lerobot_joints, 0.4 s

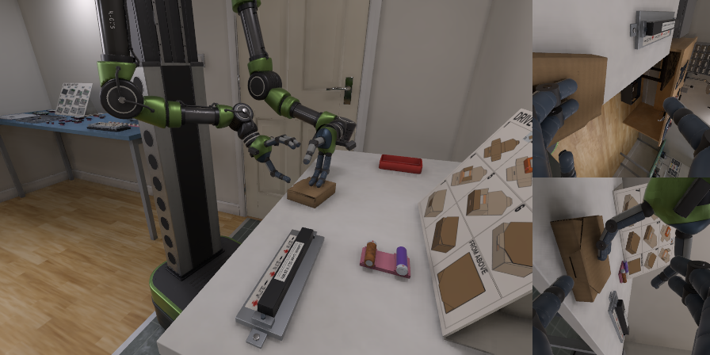R joints -64 -13 95 -37 -69 75, 408 34 89, 98 -2 -21, 21 -1 98, 100, tips 0 -60 145, 12 58 147, -12 58 147. L joints 2 7 66 95 -89 72, 499 9 88, 7 -81 -58, 3 -58 82, 90, tips 0 54 146, 12 -53 147, -12 -53 147. Torso joints 699. Base. Camera 828 -599 355, -58 72 -38, 78 62 -2
{"right_j1.pos": -64.2, "right_j2.pos": -12.8, "right_j3.pos": 95.2, "right_j4.pos": -36.9, "right_j5.pos": -68.9, "right_j6.pos": 74.9, "right_grip.pos": 80, "right_thumb_x.pos": 0.0, "right_thumb_y.pos": -59.7, "right_thumb_z.pos": 145.0, "right_index_x.pos": 11.5, "right_index_y.pos": 58.0, "right_index_z.pos": 146.5, "right_middle_x.pos": -11.5, "right_middle_y.pos": 57.6, "right_middle_z.pos": 146.7, "left_j1.pos": 1.6, "left_j2.pos": 7.4, "left_j3.pos": 65.9, "left_j4.pos": 95.3, "left_j5.pos": -88.8, "left_j6.pos": 72.4, "left_grip.pos": 71, "left_thumb_x.pos": 0.0, "left_thumb_y.pos": 53.8, "left_thumb_z.pos": 145.5, "left_index_x.pos": 11.5, "left_index_y.pos": -53.1, "left_index_z.pos": 146.6, "left_middle_x.pos": -11.5, "left_middle_y.pos": -52.8, "left_middle_z.pos": 146.7, "t1.pos": 698.6, "forward.pos": 0.0, "left.pos": 0.0, "turn_left.pos": 0.0}

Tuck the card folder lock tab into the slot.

{"right_j1.pos": -65.9, "right_j2.pos": -16.0, "right_j3.pos": 102.4, "right_j4.pos": -36.4, "right_j5.pos": -73.0, "right_j6.pos": 73.8, "right_grip.pos": 80, "right_thumb_x.pos": 0.0, "right_thumb_y.pos": -59.5, "right_thumb_z.pos": 145.1, "right_index_x.pos": 11.5, "right_index_y.pos": 58.3, "right_index_z.pos": 146.5, "right_middle_x.pos": -11.5, "right_middle_y.pos": 57.9, "right_middle_z.pos": 146.7, "left_j1.pos": 0.5, "left_j2.pos": 5.7, "left_j3.pos": 71.1, "left_j4.pos": 95.9, "left_j5.pos": -87.5, "left_j6.pos": 76.4, "left_grip.pos": 96, "left_thumb_x.pos": 0.0, "left_thumb_y.pos": 54.2, "left_thumb_z.pos": 145.3, "left_index_x.pos": 11.5, "left_index_y.pos": -81.1, "left_index_z.pos": 139.6, "left_middle_x.pos": -11.5, "left_middle_y.pos": -86.5, "left_middle_z.pos": 137.4, "t1.pos": 697.6, "forward.pos": -0.1, "left.pos": 0.0, "turn_left.pos": 0.0}
